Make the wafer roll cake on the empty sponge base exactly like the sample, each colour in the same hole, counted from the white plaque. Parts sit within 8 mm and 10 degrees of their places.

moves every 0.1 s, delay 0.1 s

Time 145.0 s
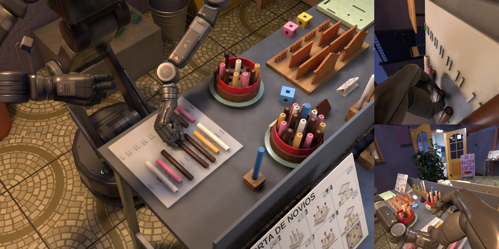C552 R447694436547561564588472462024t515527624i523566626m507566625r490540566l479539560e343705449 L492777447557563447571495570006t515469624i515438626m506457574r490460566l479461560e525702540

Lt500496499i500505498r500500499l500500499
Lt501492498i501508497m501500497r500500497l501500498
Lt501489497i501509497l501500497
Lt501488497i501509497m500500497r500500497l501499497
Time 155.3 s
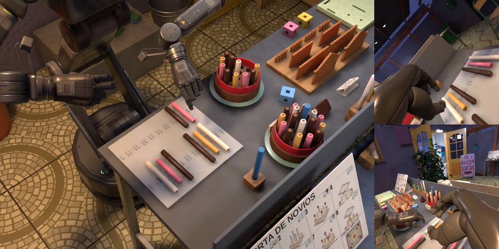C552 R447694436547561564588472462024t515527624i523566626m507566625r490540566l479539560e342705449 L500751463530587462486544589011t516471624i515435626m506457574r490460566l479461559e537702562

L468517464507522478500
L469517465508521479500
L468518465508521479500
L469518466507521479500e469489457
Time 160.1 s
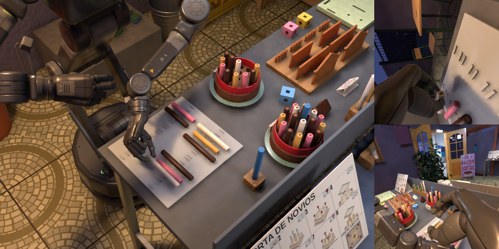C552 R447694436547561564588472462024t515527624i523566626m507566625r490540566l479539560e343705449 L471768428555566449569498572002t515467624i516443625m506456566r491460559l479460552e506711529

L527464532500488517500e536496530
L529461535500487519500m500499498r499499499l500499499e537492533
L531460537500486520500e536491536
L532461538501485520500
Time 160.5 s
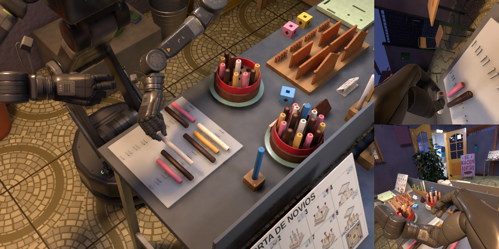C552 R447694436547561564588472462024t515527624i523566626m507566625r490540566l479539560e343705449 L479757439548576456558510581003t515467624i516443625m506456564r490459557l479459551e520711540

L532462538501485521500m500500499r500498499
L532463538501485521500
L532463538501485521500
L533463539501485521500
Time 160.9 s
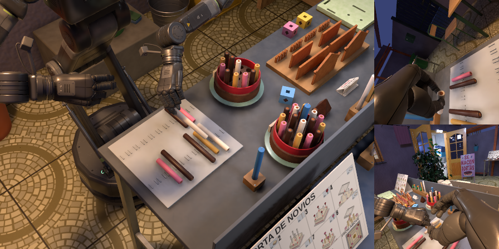C552 R447694436547561564588472462024t515527624i523566626m507566625r490540566l479539560e343705449 L492742455530589466534524591003t516467624i516443625m506455563r490457556l478459551e532708556

L534464540500485522500e521484545
L534465540500485522500
L534466540501485522500
L533467540501486522500
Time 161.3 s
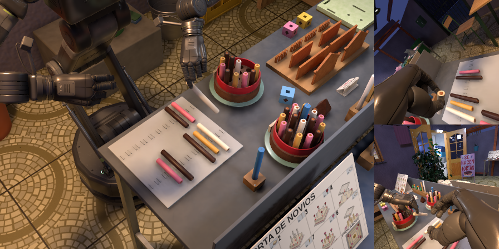C552 R447694436547561564588472462024t515527624i523566626m507566625r490540566l479539560e343706449 L504728470510595470508529595003t516467624i516443625m506455563r490457556l478459551e540703573

L534468541501485522500
L534469542501485522500
L535471543501485522500
L536472543501485522500
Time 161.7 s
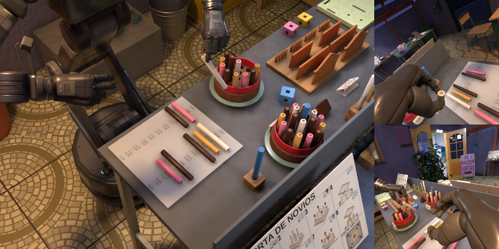C552 R447694436547561564588472462024t515527624i523566626m507566625r490540566l479539560e342706449 L515718483491595471484527595003t516467624i516443625m506455563r490457556l478459551e544696593

L536474543501484523500e495475554
L536476543501484523500e491476552
L535478543501485523500
L533481541500486521500
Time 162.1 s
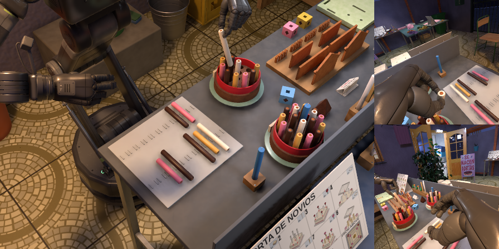C552 R447694436547561564588472462024t515527624i523566626m507566625r490540566l479539560e343706449 L528708499469590468458517589003t516467624i516443625m506455563r490457556l478459551e542687613

L528486535500488518500
L523492528501490515500
L515501519501493511500
L509508511501496506500
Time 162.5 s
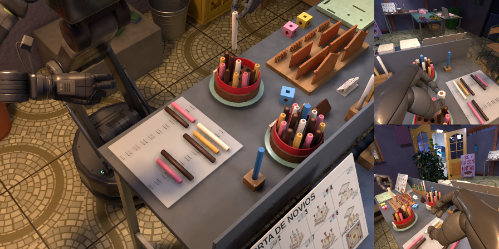C552 R447694436547561564588472462024t515527624i523566626m507566625r490540566l479539560e343706449 L540702514453579461439503579003t515467624i516443625m506455563r490457556l478459551e537682628

L504509505
hold
L500501500500500500500
hold
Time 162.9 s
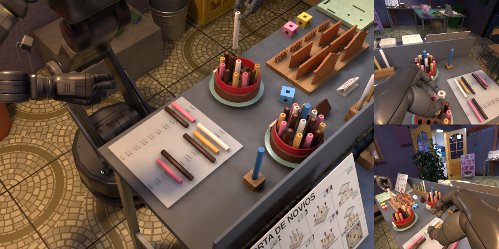C552 R447694436547561564588472462024t515527624i523566626m507566625r490540566l479539560e343706449 L541704516451578461438500578003t515467624i516443625m506455563r490457556l478459551e535681631

Lt500489496i501508497
Ll501501502
hold
Lt501491497i502510497
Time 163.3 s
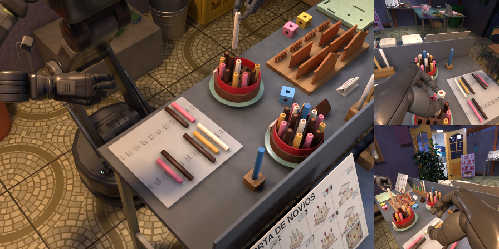C552 R447694436547561564588472462024t515527624i523566626m507566625r490540566l479539560e343706449 L541705516451578461438500578002t515466623i516442625m506455563r490457556l479459551e535681631

Ll501501501
Ll501501501
hold
hold
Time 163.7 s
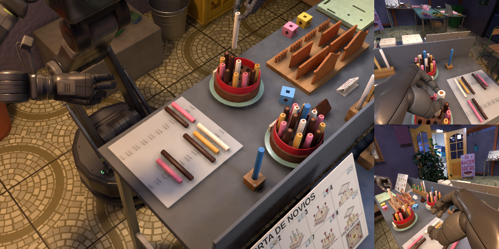C552 R447694436547561564588472462024t515527624i523566626m507566625r490540566l479539560e343706449 L541705516451578461438500578003t515466623i516442625m506455563r490457556l479460553e536681631

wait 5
L500499499
hold
L500500499
hold
hold
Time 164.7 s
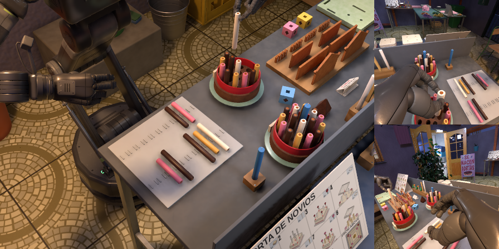C552 R447694436547561564588472462024t515527624i523566626m507566625r490540566l479539560e343706449 L541705516451578461438500578003t515466623i516442625m506455563r490457556l479460553e536681630

hold
L500507500
L501516500
L501528501
L501534501
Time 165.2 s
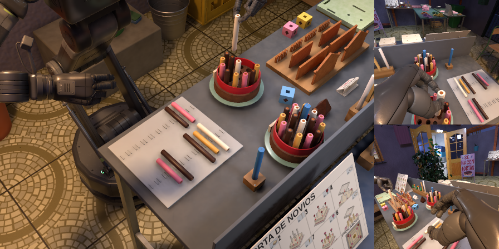C552 R447694436547561564588472462024t515527624i523566626m507566625r490540566l479539560e343706449 L541708515451578461438500578003t515466623i516442625m506455563r490457556l479460553e536681631

L500541501501500500500
L500543500
L500538500
L500531500
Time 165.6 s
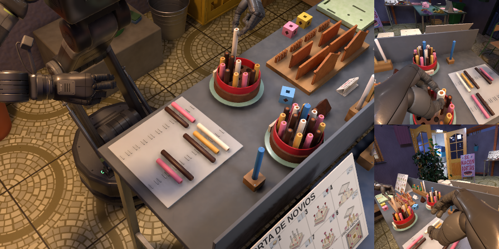C552 R447694436547561564588472462024t515527624i523566626m507566625r490540566l479539560e343706449 L541722516451578461438499578003t515466623i516442625m506455563r490457556l479460553e535684631

L500523500
L500519500
L500514500
L500511500
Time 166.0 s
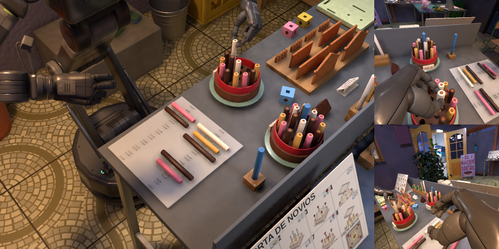C552 R447694436547561564588472462024t515527624i523566626m507566625r490540566l479539560e343706449 L541732516451578462438499578003t515466623i516442625m506455563r490457556l479460553e535687630

L500509500
L500510500
L500511500
L500513500
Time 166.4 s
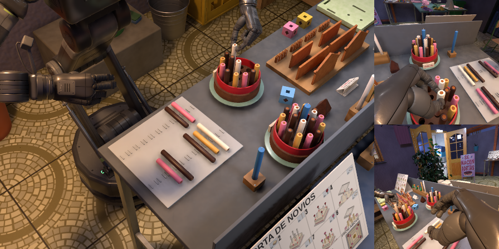C552 R447694436547561564588472462024t515527624i523566626m507566625r490540566l479539560e343706449 L541737516451578461438499578003t515466623i516442625m506455563r490457556l479460553e535688630

L500514500
L500513501
L500509501
hold
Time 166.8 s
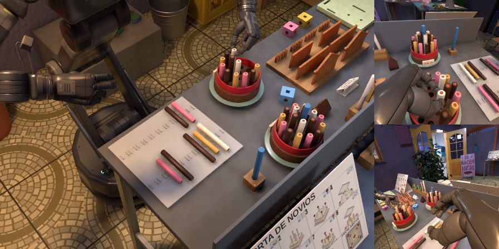C552 R447694436547561564588472462024t515527624i523566626m507566625r490540566l479539560e343706449 L541742516451578462438499578003t515466623i516442625m506455563r490457556l479460553e535690629

hold
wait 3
L500499500t501495499i501505499l500500501
L500498500t501500500i500501500l500500501
Lt500501500i500499500l501500500
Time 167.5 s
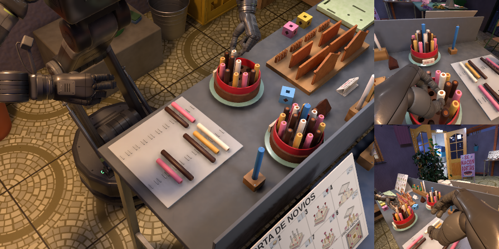C552 R447694436547561564588472462024t515527624i523566626m507566625r490540566l479539560e343706449 L541743516451578462438499578003t516467624i517442626m506455563r490457556l479461553e535690629

Lt500501500i500499500l501500500
Lt500502500i500498500
L500498500t500502500i500497500
L500491500t500503499
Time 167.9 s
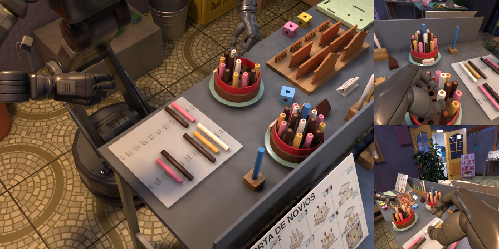C552 R447694436547561564588472462024t515527624i523566626m507566625r490540566l479539560e343706449 L541743516451578462438499578007t516469624i517439626m506455563r490457556l479460553e535690629

L499484499t500502500i499496500m500500502r500501502l500500501
L497481495500501498500m500501505r500503503l500500503
L492484491500504495500m500503506r500502507l500501503
L486489482499507491500m500501507r500500505l500501503e506504487
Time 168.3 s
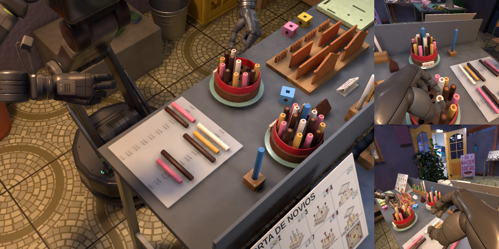C552 R447694436547561564588472462024t515527624i523566626m507566625r490540566l479539560e343706449 L541738515452579462438500579011t515471624i516435626m506456566r490459558l479461555e535689629

L480495474500509487500r500500503l500500502e509509479
L474499466500512482500m500499504r500500502l500500502
L470503461500515478500r500500502
L467505457499516476500m500500502l501500502
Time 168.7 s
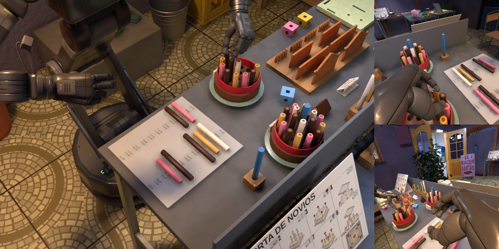C552 R447694436547561564588472462024t515527624i523566626m507566625r490540566l479539560e342706449 L533736505463587467451511586011t515471624i516435626m506457572r490459563l478461557e538692622

L466507456499516476500m500500502r500500502
L465508456499516476500
L465510456499517475500l500500501
L465512457499517476500r500501501
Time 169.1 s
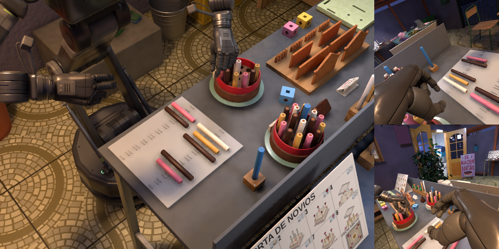C552 R447694436547561564588472462024t515527624i523566626m507566625r490540566l479539560e343706449 L521740488485595472476524594011t515471624i516435626m507457574r490459565l479461559e541702604

L465514457499517476500e495517444
L465516457499516476500e492515444
L466517458499516475500e488513445
L465519458499516475500e484512446
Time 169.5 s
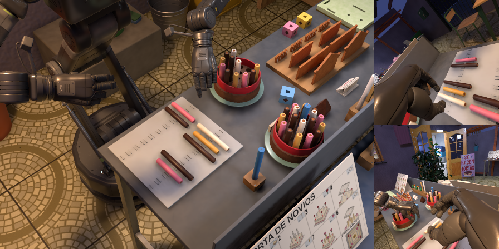C552 R447694436547561564588472462024t515527624i523566626m507566625r490540566l479539560e343706449 L508746471510595472506528596011t515471624i516435626m507457574r490460566l479461560e539709583

L465521459499517475500
L466523460499517476500
L466524460499517476500
L467525460499516476500
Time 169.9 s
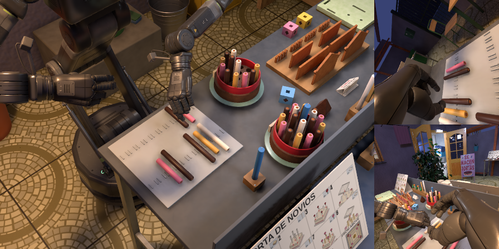C552 R447694436547561564588472462024t515527624i523566626m507566625r490540566l479539560e342705449 L497753457531589467533523592011t515471624i516435626m507457574r490460566l479461560e532713562

L467526460499516477500
L468527461499516477500e468501455
L470525464499515479500
L475523470499513482500
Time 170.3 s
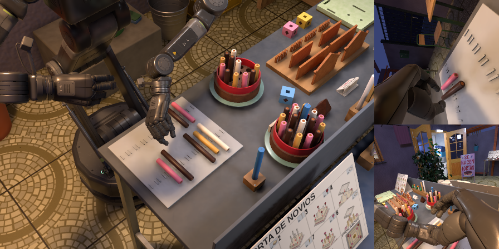C552 R447694436547561564588472462024t515527624i523566626m507566625r490540566l479539560e343705449 L485762440549576458556509582011t515471624i516435626m507457574r490460566l479461560e520715544

L480519476500510486500
L487516484500507490500
L492512490499505494500e482507492
L496508497e489508498
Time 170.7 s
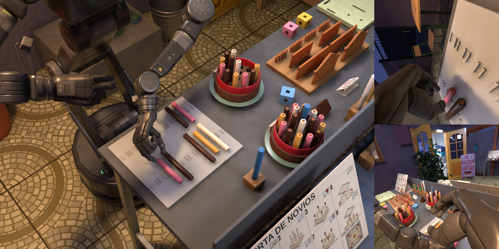C552 R447694436547561564588472462024t515527624i523566626m507566625r490540566l479539560e343706449 L477771429558564449569496572011t515471624i516435626m507457574r490460566l479461560e509715534

L499503500500501499500
L500500501500500500500
hold
hold
L501503502
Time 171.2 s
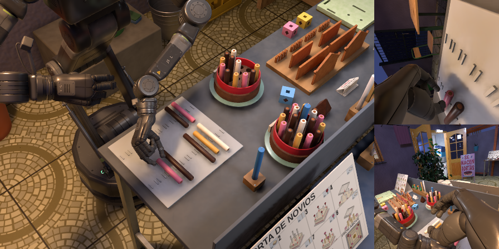C552 R447694436547561564588472462024t515527624i523566626m507566625r490540566l479539560e343705449 L476772428558563448570495571011t515471624i516435626m507457574r490460566l479461560e507717533

L501507502e495509503
L501511502e493513505
L500510502e492513504
L500506501e494508502
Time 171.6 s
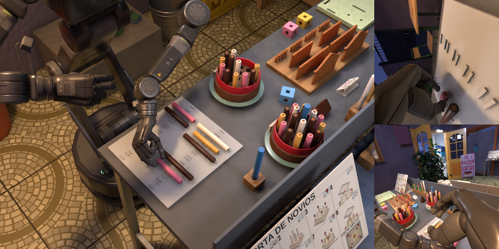C552 R447694436547561564588472462024t515527624i523566626m507566625r490540566l479539560e343706449 L476775428558563448570495571011t515471624i516435626m507457574r490460566l479461560e505720534

hold
Lt500500501
hold
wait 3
L501499502
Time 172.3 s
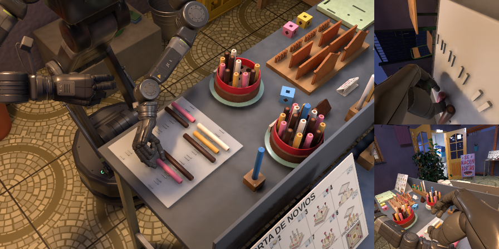C552 R447694436547561564588472462024t515527624i523566626m507566625r490540566l479539560e343706449 L476777428558563448570495571011t515472625i516435626m507457574r490460566l479461560e504722535

hold
hold
hold
hold
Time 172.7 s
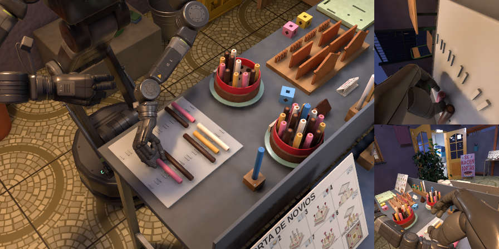C552 R447694436547561564588472462024t515527624i523566626m507566625r490540566l479539560e343706449 L476777428558563448570495571011t515472625i516435626m507457574r490460566l479461560e504722535

Lt500496500i500504500
L500499502t500493500i500506500
Li500506500
Lt500493500i501507500
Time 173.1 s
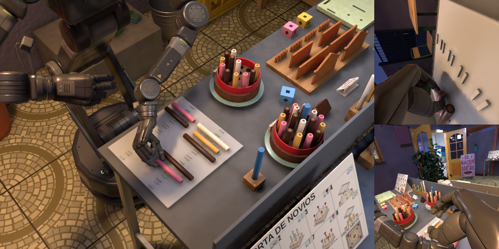C552 R447694436547561564588472462024t515527624i523566626m507566625r490540566l479539560e343706449 L476777429558563448570495571006t515468625i516438626m507457574r490460566l479461560e504722535

Lt501495498i501506498
L500500501t501491496i502510496m500500498r500500498l500499498
Lt501488495i502513495m500500497r500500497l501500497
hold
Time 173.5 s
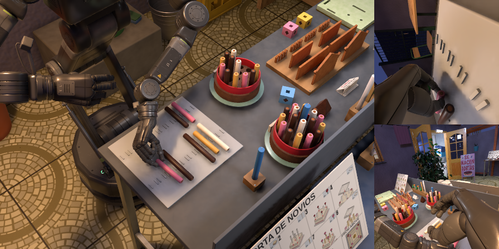C552 R447694436547561564588472462024t515527624i523566626m507566625r490540566l479539560e343706449 L476777429558563448570495571003t515467624i516440626m507457573r490460565l479461559e504722535

Lm500500497r500500497l501500497
L500497501t502488497m500500497r500500497
L500491501m500500497l500500497
L501482502m500500497r500500497l500500498
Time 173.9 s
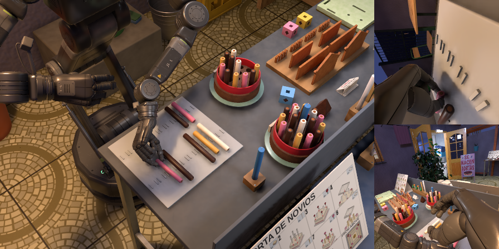C552 R447694436547561564588472462024t515527624i523566626m507566625r490540566l479539560e343706449 L476777429558563448570495571002t515466624i516441625m507456569r491460561l479461555e504722535

L504475507500498503500
L509472513500496506500m500500497r499499497l500499498
L516469521500493510500
L520465528500491513500m500500497
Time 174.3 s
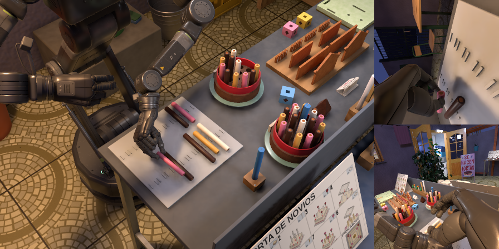C552 R447694436547561564588472462024t515527624i523566626m507566625r490540566l479539560e343706449 L478769431557565449568497573001t516465624i516441625m507456567r491460559l479461553e509720537

L524461533500489517500r500499498l500499499
L526460536500487518500e532490531
L528459538501486519500m500499498r500499499l500499499e531489534
L528460539501486520500e528489535
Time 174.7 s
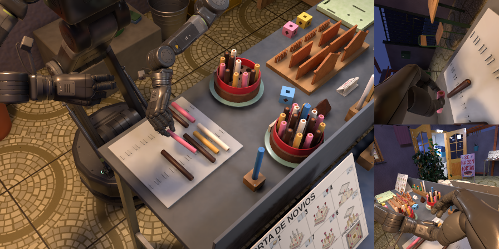C552 R447694436547561564588472462024t515527624i523566626m507566625r490540566l479539560e343706449 L487754444547577458555512583001t516465624i516441625m507456564r490459556l478459552e521717548

L528461539501486520500t500489496r500498499l500499499
L529462539500486520500
L529463540500486520500
L530464541501486521500
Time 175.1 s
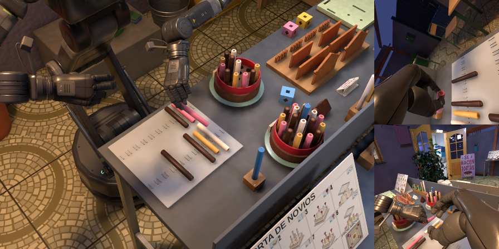C552 R447694436547561564588472462024t515527624i523566626m507566625r490540566l479539560e343705449 L497740459532588465534523591002t516465624i516441625m507455563r490457556l478458551e532713562

L530465542501486521500
L531466542501485522500
L531467542501485522500e515481547
L532468543501485522500
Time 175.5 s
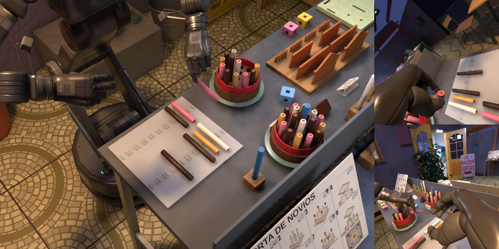C552 R447694436547561564588472462024t515527624i523566626m507566625r490540566l479539560e343705450 L507729473515594470513528595002t516465624i516441625m507455563r490457556l478458550e539709578

L533469545501485522500
L533472546501485523500
L533475546500485523500
L534478547500484523500
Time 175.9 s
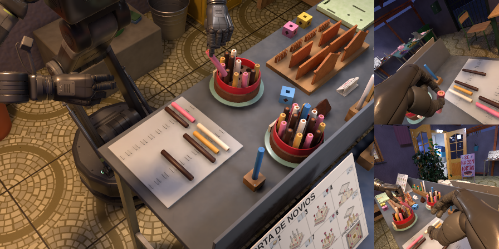C552 R447694436547561564588472462024t515527624i523566626m507566625r490540566l479539560e343706449 L520716491490595472482526595002t515465624i516441625m507455563r490457556l478458550e542701598

L535482548501484524500
L535485549501484524500
L534488547501484524500
L532491545501485522500
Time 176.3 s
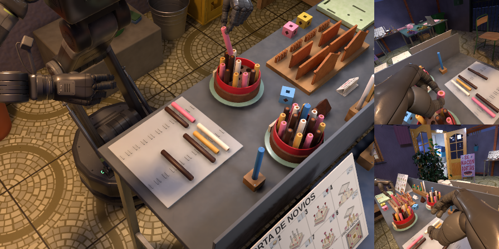C552 R447694436547561564588472462024t515527624i523566626m507566625r490540566l479539560e343706449 L532710509467589468456516588002t515465624i516441625m507455563r490457556l478458550e539691620

L527495538501487519500
L522500531500490515500
L514507521500493511500
L508511512500496506500
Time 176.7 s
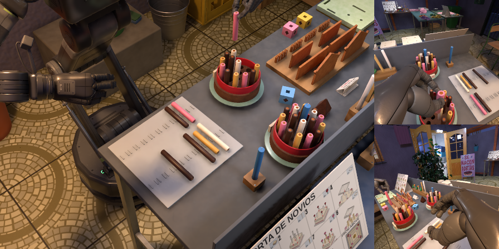C552 R447694436547561564588472462024t515527624i523566626m507566625r490540566l479539560e343706449 L542708523453579461439503580002t515465624i516441625m507455563r490457556l478458550e532680636

L503509505
L501505501501500501500
hold
hold
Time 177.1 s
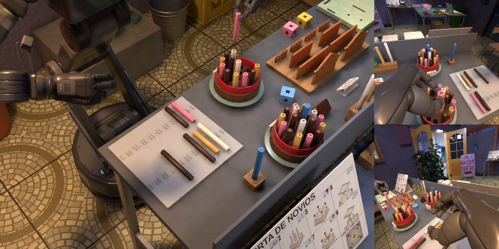C552 R447694436547561564588472462024t515527624i523566626m507566625r490540566l479539560e343706449 L543711525450577461438500578002t515465624i516441625m507455563r490457556l478458550e530677639

hold
L500499500
hold
L500499499
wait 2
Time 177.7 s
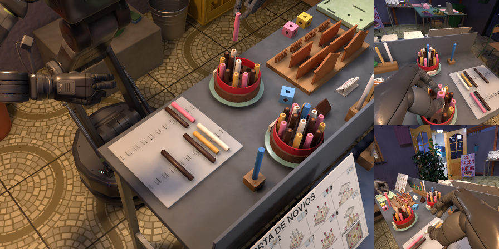C552 R447694436547561564588472462024t515527624i523566626m507566625r490540566l479539560e343706449 L543711525450578461438500578002t515465624i516441625m507455563r490457556l478458550e530677639

hold
Lt502489497l501501502
hold
hold
Lt501489497l501501501
